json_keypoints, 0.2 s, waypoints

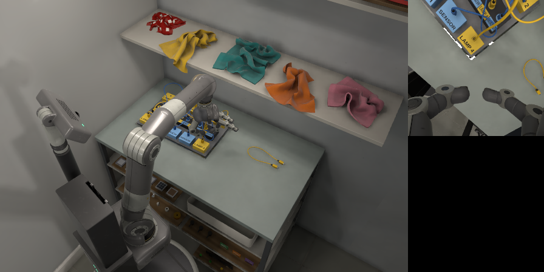R 529 83 196, 4 -6 -100, 89 -46 7, 20, tips 0 -23 158, 30 125 157, 0 20 160, -30 125 157. Base. Camera -233 -691 1381, 46 48 -74, 73 -69 0
{"arm": {"points": [524.0, 90.9, 315.8, 511.4, 92.4, 194.8, 546.6, 74.2, 197.5], "thumb": [0.0, -22.5, 158.1], "index": [30.3, 124.8, 157.0], "middle": [0.0, 20.4, 160.1], "ring": [-30.3, 124.8, 156.7]}, "base": [0.0, 0.0, 0.000]}

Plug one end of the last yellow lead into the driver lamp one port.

{"arm": {"points": [540.7, 56.5, 287.0, 531.9, 63.2, 165.9, 560.0, 35.2, 168.8], "thumb": [0.0, -22.4, 158.2], "index": [30.3, 125.0, 156.8], "middle": [0.0, 20.8, 159.7], "ring": [-30.3, 125.2, 156.6]}}
